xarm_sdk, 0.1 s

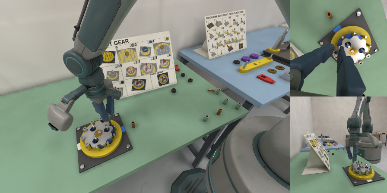R 530 290 88, 0 1 -100, -36 93 1, 15. Camera 175 368 499, 57 -45 -69, -65 -76 -4
arm.set_servo_cartesian([529.6, 290.2, 88.0, 179.2, 0.1, -159.1])
arm.set_gripper_position(138)

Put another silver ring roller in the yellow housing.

arm.set_servo_cartesian([530.0, 288.5, 88.5, 179.3, 0.0, -159.1])
arm.set_gripper_position(83)
